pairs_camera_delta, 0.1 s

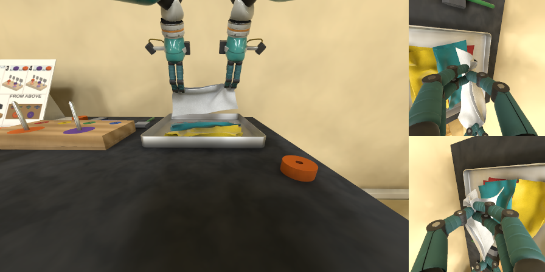R 88 -180 480, -1 63 77, 0 77 -63, 0, tips 0 -14 143, 12 1 142, -12 -2 145. L -84 -179 482, -1 64 77, 3 -77 64, 0, tips 0 -10 140, 12 -22 145, -12 -21 145. Base. Head 0 20. Camera 155, 0 -94 -34

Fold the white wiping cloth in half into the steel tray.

R: position x=+0 y=+5 z=+0 grip=+1 thumb thumb_x=+0 thumb_y=+18 thumb_z=-9 index index_x=+0 index_y=-7 index_z=-4 middle middle_x=+0 middle_y=-16 middle_z=-9 | L: position x=+0 y=+3 z=-1 thumb thumb_x=+0 thumb_y=-11 thumb_z=-9 index index_x=+0 index_y=+14 index_z=-5 middle middle_x=+0 middle_y=+13 middle_z=-5 | base forward=+0 left=+0 turn_left=+0.0
